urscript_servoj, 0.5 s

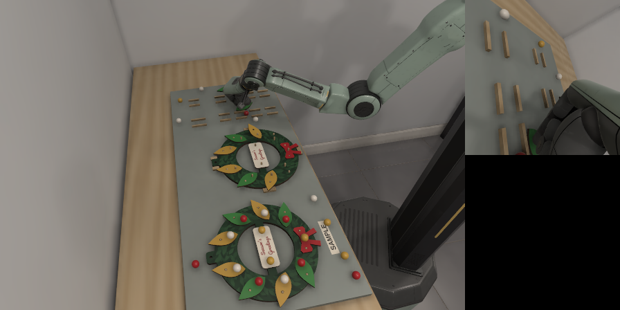R joints -8 23 85 -34 -83 19, 695 -39 896, -14 -35 -93, 93 -38 0, 0, tips 27 53 96, 23 58 149, 8 52 90, -13 48 80. Torso joints 688. Base. Camera 410 901 1636, 23 -65 -72, -95 -30 -3
servoj([-0.1351, 0.4096, 1.4800, -0.6016, -1.4507, 0.3261])
rq_move(255)
set_thumb([0.027, 0.053, 0.096])
set_index([0.023, 0.058, 0.149])
set_middle([0.008, 0.052, 0.090])
set_ring([-0.013, 0.048, 0.080])
set_torso([0.688])
set_base([0.000, 0.000, 0.0000])

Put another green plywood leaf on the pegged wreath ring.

servoj([-0.1601, 0.5078, 1.3122, -0.6144, -1.4037, 0.3877])
set_thumb([0.028, 0.054, 0.097])
set_index([0.022, 0.059, 0.149])
set_middle([0.008, 0.053, 0.089])
